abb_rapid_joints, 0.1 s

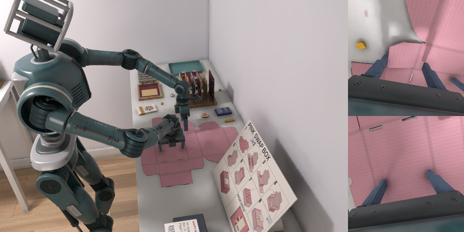R joints 65 14 -95 71 82 -55 -36, 478 22 17, 0 35 -94, 100 1 0, 95. L joints 72 24 -100 54 92 -64 31, 567 186 24, 0 -10 -100, 1 -100 10, 81. Torso joints 468. Base. Camera 393 -1199 1027, 7 82 -56, 99 -13 -6
T_ROB_R: MoveAbsJ [65.0,14.4,-95.4,70.7,82.4,-54.6,-35.7], vmax, fine, tool0;
T_ROB_R: g_MoveTo 95.1;
T_ROB_L: MoveAbsJ [72.2,24.1,-100.0,54.5,91.5,-63.6,30.9], vmax, fine, tool0;
T_ROB_L: g_MoveTo 80.7;
Set_torso [468.1];
Set_base [0.0,0.0,0.0];

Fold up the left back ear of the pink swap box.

T_ROB_R: MoveAbsJ [64.0,13.8,-95.8,69.3,82.0,-53.6,-36.4], vmax, fine, tool0;
T_ROB_R: g_MoveTo 95.0;
T_ROB_L: MoveAbsJ [73.2,26.6,-96.8,57.7,94.3,-64.5,29.5], vmax, fine, tool0;
T_ROB_L: g_MoveTo 71.4;
Set_torso [467.2];
